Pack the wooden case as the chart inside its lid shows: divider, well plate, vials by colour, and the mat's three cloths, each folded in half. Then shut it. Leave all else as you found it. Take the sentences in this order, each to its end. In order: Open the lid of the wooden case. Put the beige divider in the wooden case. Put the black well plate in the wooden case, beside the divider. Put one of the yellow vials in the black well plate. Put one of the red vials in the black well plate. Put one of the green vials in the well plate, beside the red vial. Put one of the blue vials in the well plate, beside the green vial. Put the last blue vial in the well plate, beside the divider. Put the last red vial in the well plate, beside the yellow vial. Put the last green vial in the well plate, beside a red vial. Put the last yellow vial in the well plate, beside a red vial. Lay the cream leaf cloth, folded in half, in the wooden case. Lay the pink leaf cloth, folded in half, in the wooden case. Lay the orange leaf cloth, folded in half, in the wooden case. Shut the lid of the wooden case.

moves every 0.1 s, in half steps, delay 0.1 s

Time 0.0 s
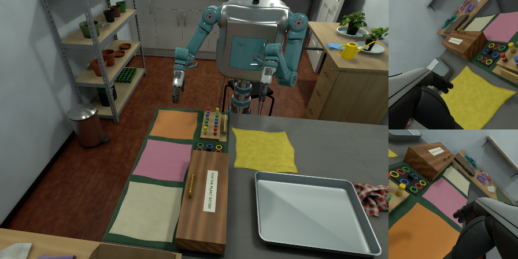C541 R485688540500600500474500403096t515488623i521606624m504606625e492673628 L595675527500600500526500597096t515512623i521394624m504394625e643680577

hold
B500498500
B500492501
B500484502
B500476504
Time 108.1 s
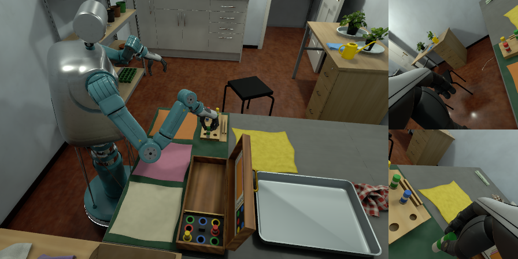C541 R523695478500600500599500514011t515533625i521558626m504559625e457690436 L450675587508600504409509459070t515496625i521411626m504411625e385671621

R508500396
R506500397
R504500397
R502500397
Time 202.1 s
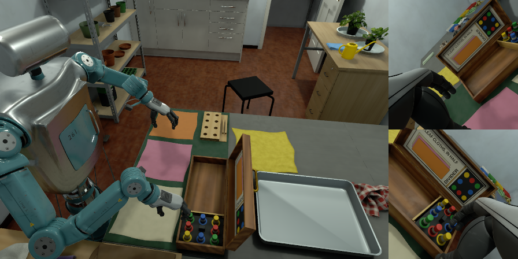C541 R487695365500600500600500495058t515511624i521583625m504583625e404675333 L472676460509600499402509516069t515495625i521412626m504412625e431666528

R450520504500506500500 L486544433t500497500i500503500
R448524504 L484552431500496502500t500501500i500501500m500501500
R448528504500504500500 L484556431498496502500t500495500i500504500m500503500
R450532504500504500500 L486558433498498504500t500499500i500501500m500501500
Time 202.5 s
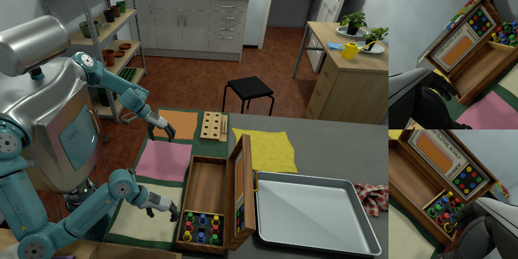C541 R477699365500600500600500492058t515511624i521583625m504583625e395678331 L470686447506600500401506514061t515492625i521416626m504416625e433672515

R452534503 L487560435t500497500i500502500m500501500e494522450
R454536505500502500500 L485562437500500504500t500500499i500499500m500499500e493520455
R458540505 L485564439
R460544503500502500500 L485566443500500502500
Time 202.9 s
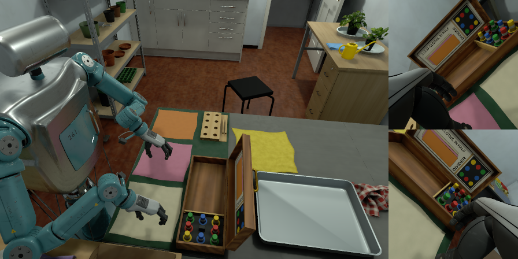C541 R467706366500600500599500489058t515511624i521583625m504583625e385681329 L467698433504600500401504512057t515489625i521418626m504418625e431678504

R464546502 L484568447498500502500
R468548504 L484572451498500504500
R472548503 L487570455t500500501
R478540501 L488558465500500502500e489510473
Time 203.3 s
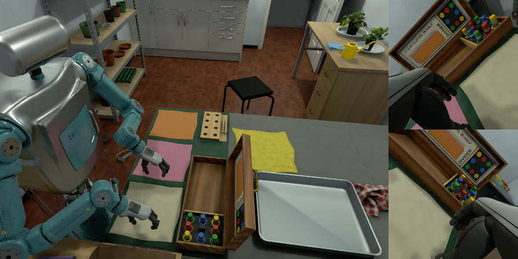C541 R459716367500600500599500489058t515511624i521583625m504583625e375682329 L463713421501600500401501512058t515490624i521417626m504417625e427682495

R484530500 L491540475
R492516501 L497520488
hold
hold
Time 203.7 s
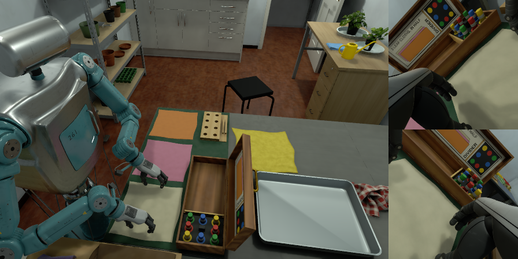C541 R455722367500600500599500489058t515511624i521583625m504583625e370683329 L462722416500600500401500512058t515490625i521417626m504417625e425684491

hold
R500500500500502500500 L500500500
hold
hold
L500500502
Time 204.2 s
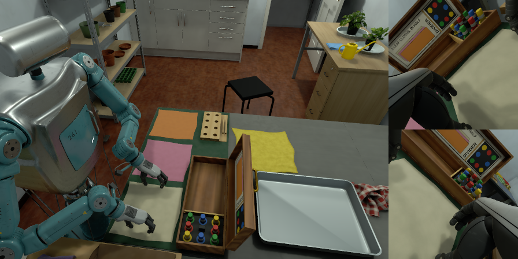C541 R455722367500600500599500488058t515511624i521583625m504583625e370683329 L462722416500600500401500512058t515490625i521417626m504417625e425684491

hold
hold
hold
R502510500 L500512498
R502522502498498502500 L500524498500500502500
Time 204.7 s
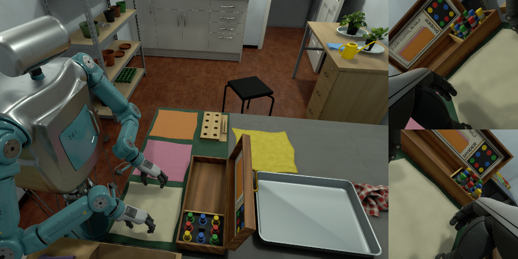C541 R455722367500600500599500488058t515511624i521583625m504583625e370683330 L462722416500600500401500512058t515490625i521417626m504417625e425684491

R500524502 L500524498
R500518500500500500500 L500518500
R500512498 L500512500
R500508500 L500510500
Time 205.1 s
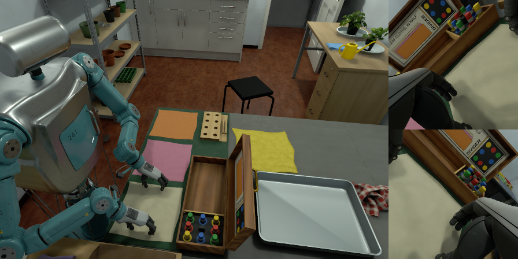C541 R456727367499600500599501488058t515511624i521583625m504583625e370684330 L462727416499600500401499512058t515490625i521417626m504417625e423685491

R500504500
R500502500
hold
hold
R500502500 L500502500
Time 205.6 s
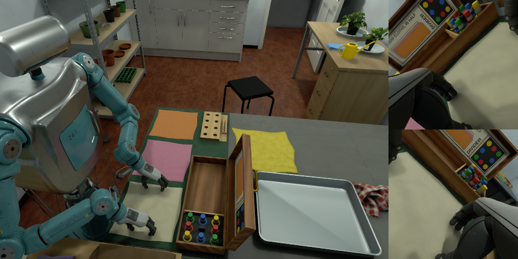C541 R456728367500600500599500488058t515511624i521583625m504583625e369684331 L462728416499600500401499512058t515490625i521417626m504417625e423685491

R500504500 L500504500
R500506500 L500506500
R500508500 L500508500
R500508500 L500508500
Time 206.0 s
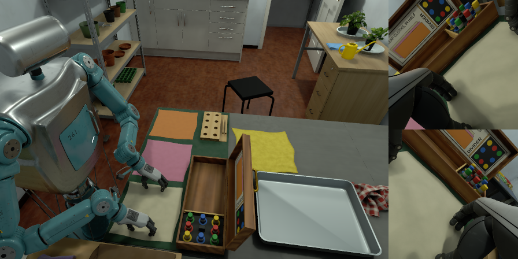C541 R456729367500600500599500488058t515511624i521583625m504583625e369684331 L462729416500600500401500512058t515490625i521417626m504417625e423685491

R500510500 L500510500
Rm500501501 L500508500
Rt501500501 Lm500499501
R498508500
R498506500 Lt500500499m500498501
Li500499500
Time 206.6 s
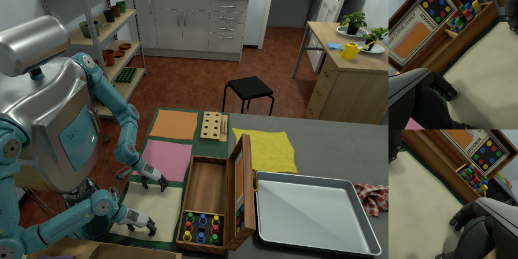C541 R456729367500600500599500488058t515510624i521583625m504583625e369684331 L462729416500600500401500512058t515490625i521417625m504418625e423685491

hold
hold
Rt501502500i500497500m500498501 Lt500496501i500502500m500502501
Rt501504500i500495500m500495500 Lt500494501i500505500m500505501
Ri500495500 L498508502500500502500m500505500
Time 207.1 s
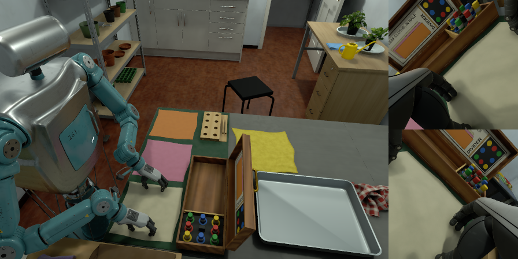C541 R456728367500600500599500488056t515511625i521582625m504582625e369684331 L462729416501600500401501512056t515489624i521418625m504418625e423685491

R498508500t500504500i500495500m500495500 L498508502i500505500m500505500
Ri500495500m500495500 Lt500496500i500505500m500501500
Ri500495500m500495500 Li500505500
Rt501500500i500495500m500499500 Li500505500
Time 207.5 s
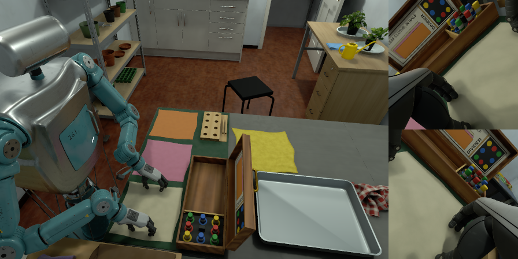C541 R456728367500600500599500488052t515511625i521576625m504581626e369684331 L462729416500600500401500512050t515487625i521425626m504418625e423685491

Ri500495500 Lt500496500i500505500m500501500
Ri500495500 Lt500495500i500506500
Ri500495500 Li500506500
Ri500495500 Lt500495499i500504499
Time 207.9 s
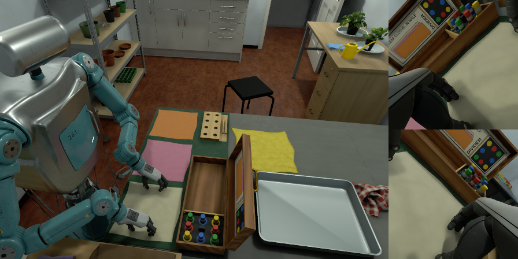C541 R456729367500600500599500488051t515510625i521571626m504581625e369684331 L462729416500600499401500512047t515485625i521428626m504419625e423685491

Ri500494500 L498508502t500494499i500502499
R496510500t500502500i500498500
R496510500t501517498i500488497m500494499 Lt500495500
Rt502533494i499479493m500489498 Li500501500
R496508500t504542487i499472489m500485496 L498508500t500496500
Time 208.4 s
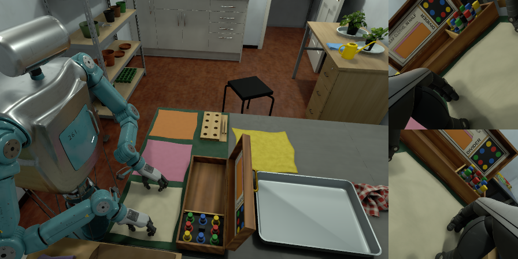C541 R456729367501600500599499488042t515514624i521565625m504577625e369684331 L462729416500600499401500512041t515480624i521429625m504418625e423685491

Rt504540487i499479492m500486497 Lt500495500i500499500m501500500
Rt503522491i500486495m500487497
Rt503522491i501485495
R502506498t504525489i502483493m500493499 Lt501486497i500509498m500505499
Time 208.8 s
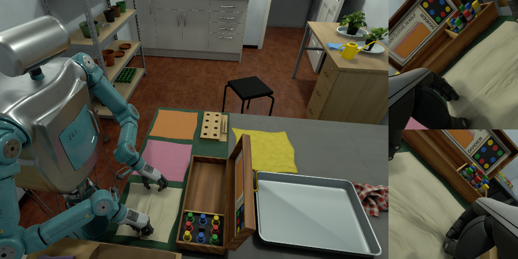C541 R456729367500600500599500488003t515536621i518550621m504559621e369684331 L462729416500600500401500512041t515479625i521429625m504417625e423685491

Rt504527487i501480492m500494500 Lt503471491i500519495m500511498
Rt504529486i500479491m501494500 Lt504461484i499525491m500515497
Rt504530485i499477490m501494499 Li499519493m500515498
Rt505531485i498476489m500495499 Lt502480490i500515494m500511498
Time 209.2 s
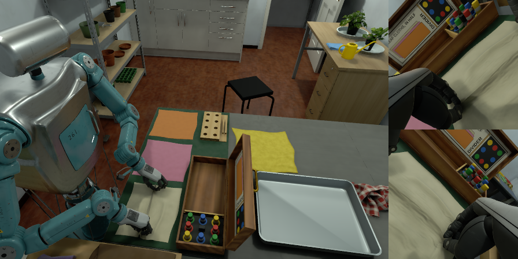C541 R456729367500600500599500488000t515537622i521548623m505552621e369684331 L462729416500600500401500512006t516457619i520443622m504428623e423685491

R498508500t505532485i497476488m500495499 L500506502t503480490i500516494m500507499
Rt506534483i497476486m500495499 L500506502t503479490i499518493m500506499
R498506500t507535483m500494498 Lt503478489i498520492m500505499
L500508502t504477488i500522491m500505499
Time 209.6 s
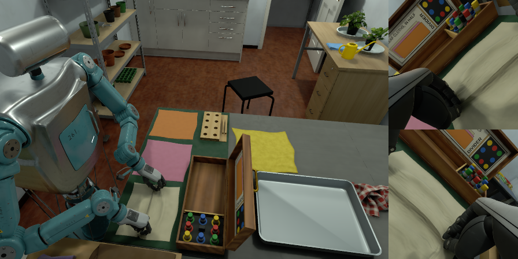C541 R456729367500600500599500488000t513537622i521545624m505550621e369684331 L462729415500600499401500512000t515455619i519442623m504437622e423685491

Rm500494498 Lt504476488i500523491
Rt507535482m501493497 Lt503475487m500504500
R500508498 Lt503474486i498524490
Rt507535482 L498510500t503473485i498525489m500504500
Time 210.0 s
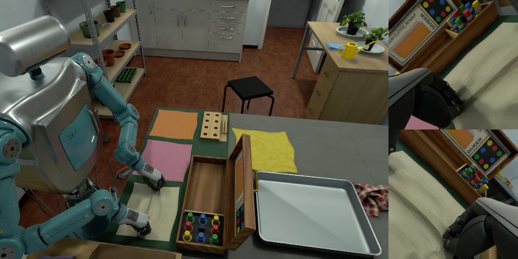C541 R456729367500600500599500488000t513538623i521546624m504550622e369684331 L462729416500600499401500512000t517455621i521444624m504441621e423685491

L498508500t504472484i498526488m500504499
Lt504471484m500504499
R500506500 Lt504473485i498526487m500504498
L498508502m501505498
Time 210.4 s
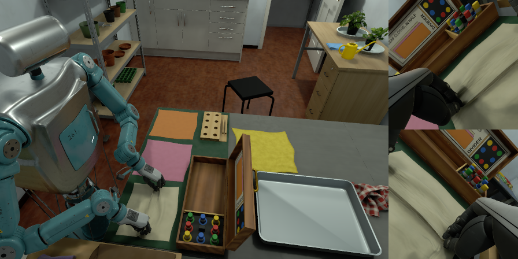C541 R456729367500600500599500488000t513538623i521546624m505550622e369684331 L462729415500600499401500512000t515449619i521446625m504442622e423685491

Li497526487m501506498
L498508504
Lt505478487m500507497
hold
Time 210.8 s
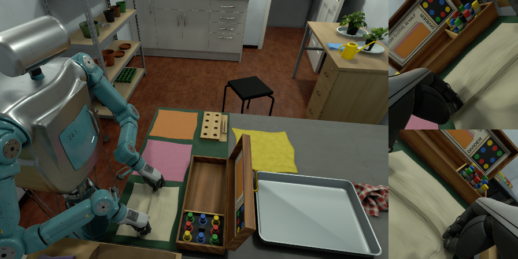C541 R456729367500600500599500488000t513539623i521546624m505550622e369684331 L462729415500600500401500512000t514447619i522450624m504442623e423685491

L500508502
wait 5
R500502498 L500504504
R500496498 L500500504502498502500
R500492498 L502496504
R500486500 L502490502
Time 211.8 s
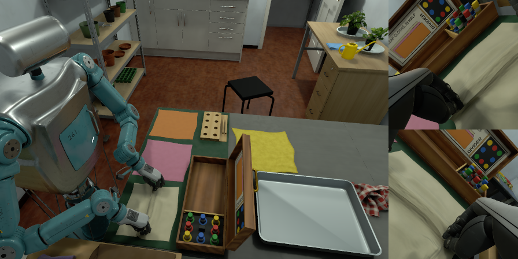C541 R456729367500600500599500488000t513539623i521546624m505550622e369684331 L461729416500600500401500512000t513447619i522451624m504442623e423685491

R500480500m500492496 L502482500
R500478500 L500476500
R500474500 L500472500
R500470500 L500470500
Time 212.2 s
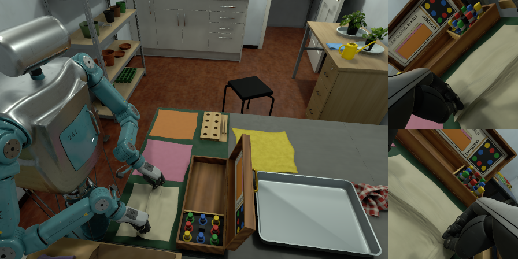C541 R456725367500600500599500488000t513539623i521546624m505550622e370684330 L462725416499600500401499512000t513446619i522453623m503441623e423685491

R502466500 L502468498
R502468500 L500470498
R500482500 L500480500
hold
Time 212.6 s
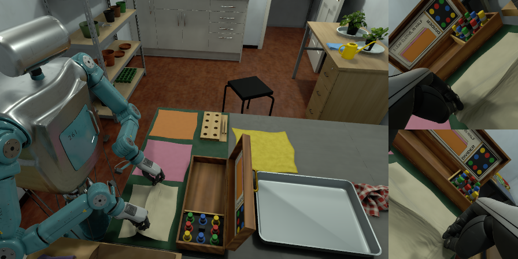C541 R456718367500600500599500488000t513539623i521546624m505550622e371683329 L462719416500600500401499512000t513446618i522453623m503441623e425684490

hold
hold
R502490500 L500492500
R504480500 L502482500
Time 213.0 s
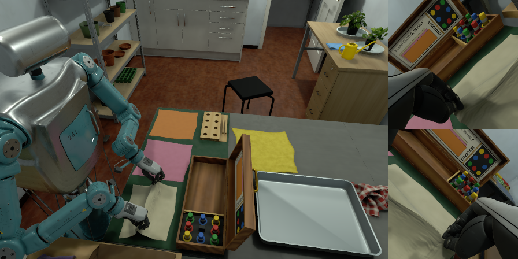C541 R456717367500600500599500488000t513539623i521546624m505550622e372683329 L462718416499600501401499511000t513446618i522453623m503441623e425684490

R506472499 L504472500
R506468499 L504466502e516488498
R506464501 L504462502
R506462501500502500500 L504464502500502500500
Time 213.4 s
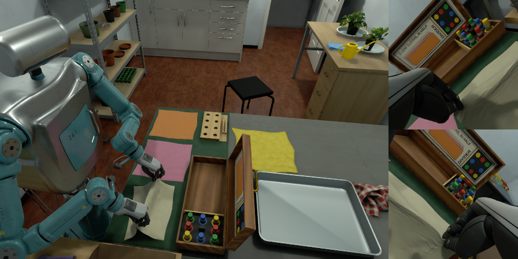C541 R457711366500600500599500488000t513539623i521546624m505550622e374682329 L462711416500600500401500512000t513446618i522453623m503441623e427682489

R506464499 L504464500
R508464499 L504464502
R506464499 L504462500
R506462499 L504462500
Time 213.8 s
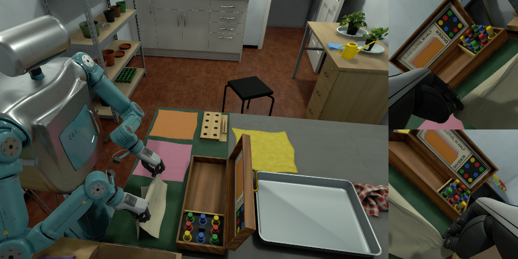C541 R458703367500600500599500487000t513539623i521546624m505550622e379682329 L463703416500600500401500513000t513446618i521453623m503441623e430680488

R506464499 L504464502
R506464501 L504466502
R506472501 L504472500500500498500i498516491m501507497
R504482500 L502480500t503514507i500493504m500498503
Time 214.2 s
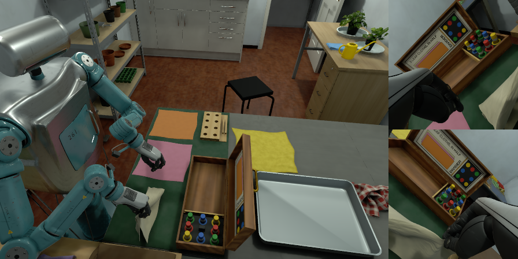C541 R459695367500600500599500487000t513539623i521546624m505550622e384681329 L464696416500600500401500513000t513445618i521456622m504442623e432678486

R502490498 L500490500t503511506i500496503m500501502
Lt503511506i500496502m500502502
R500500500 Lm501505500
R500500500 L500500500t504508503m501506500
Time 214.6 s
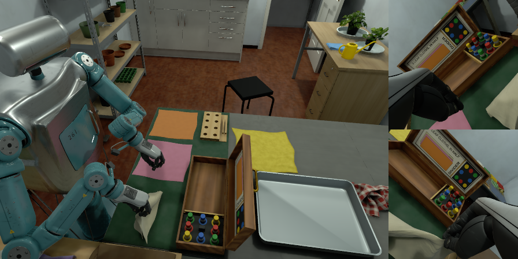C541 R460694366500600500599500487000t513539623i521546624m505550622e386681329 L464694416500600500401500513000t511449621i521451625m503442626e433678485

Lt503508502i501498501m500507499
Lt503506501i501499500m500503498
Lt503504501i501500500
hold
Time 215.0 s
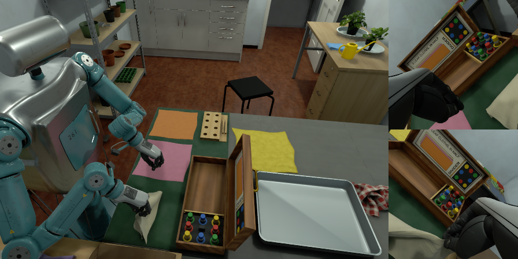C541 R460694366500600500599500487000t513539623i521546624m505550622e386681329 L464694416500600500401500513000t512450621i522453624m504444626e433678485

Lt502504501i501498501
Lm500502499
hold
Li501498501
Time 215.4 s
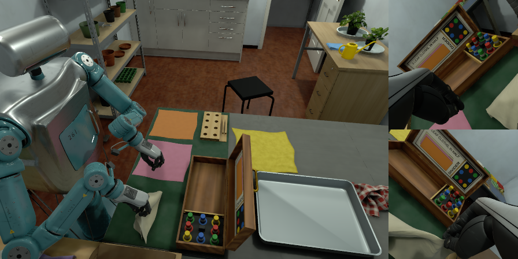C541 R460694366500600500599500487000t513539623i521546624m505550622e386681329 L464694416500600500401500513000t512450620i522453624m504444626e433678485

Lt501505501
hold
hold
hold
L497510492i501497501
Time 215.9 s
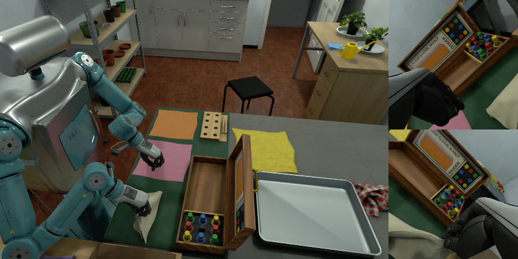C541 R460694366500600500599500487000t513539623i521546624m505550622e386681329 L464694416500600500401500513000t512451620i523453625m503444626e433678485

L492522483t500511502i502492502m500496500
L487534475t500523503i502480503m500489500
L487540473t500529502i502477502m500483500
L487546475t501522501i500479500m500484500
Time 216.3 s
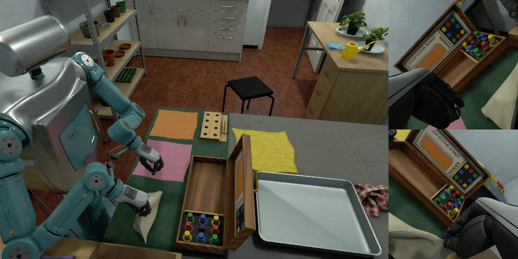C541 R460694366500600500599500487000t513539623i521546624m505550622e386681329 L463698413500600500401500513005t512462622i525444627m503440625e431679483

L487548477t501511500i499488499
L488550479t501504501i498494499
L490550481t501501501i498498499
L490552483t501500501
